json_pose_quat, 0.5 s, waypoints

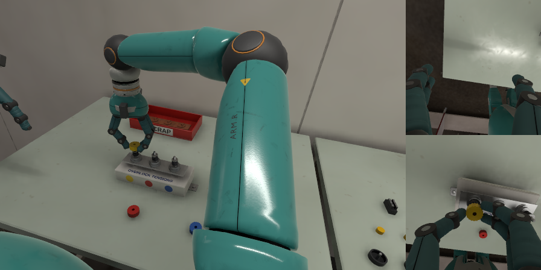R 513 29 105, -1 -1 -100, 12 -99 1, 22, tips 0 -20 145, 12 20 146, -12 19 146. L 430 318 180, 0 0 -100, 0 -100 0, 126, tips 0 75 145, 12 -74 147, -12 -74 147. Base. Camera 27 -204 482, 83 9 -55, 15 -99 6
{"right": {"position": [0.513, 0.029, 0.105], "rotation": [0.007, 0.998, 0.062, -0.005], "gripper": 0.022, "thumb": [0.000, -0.020, 0.145], "index": [0.012, 0.020, 0.146], "middle": [-0.012, 0.019, 0.146]}, "left": {"position": [0.430, 0.318, 0.180], "rotation": [0.000, 1.000, 0.000, 0.000], "gripper": 0.126, "thumb": [0.000, 0.075, 0.145], "index": [0.012, -0.074, 0.147], "middle": [-0.012, -0.074, 0.147]}, "base": [0.000, 0.000, 0.000]}

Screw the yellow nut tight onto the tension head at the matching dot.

{"right": {"position": [0.513, 0.028, 0.107], "rotation": [0.000, 0.797, 0.604, 0.005], "gripper": 0.023, "index": [0.012, 0.021, 0.146], "middle": [-0.012, 0.020, 0.146]}}
